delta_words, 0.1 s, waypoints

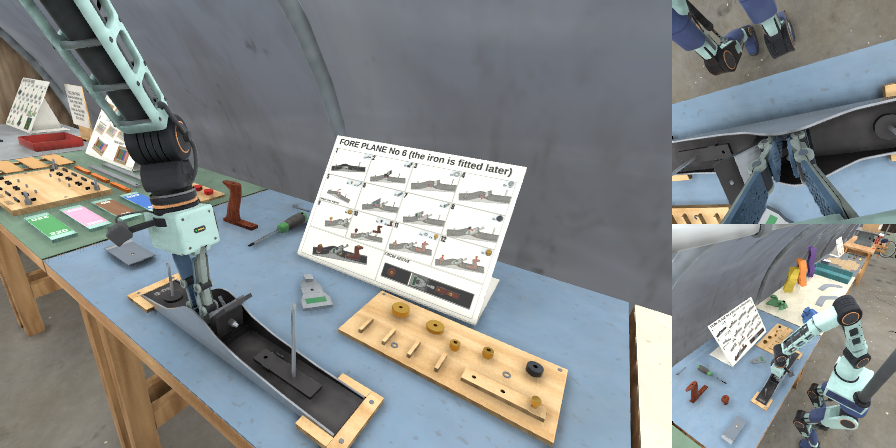R -197 383 478, 16 98 -12, -79 20 58, 9. Base. Camera 423, 2 41 91, 100 -4 0

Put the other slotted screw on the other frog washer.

R left 1 tipleft 1 open 10 B500500500
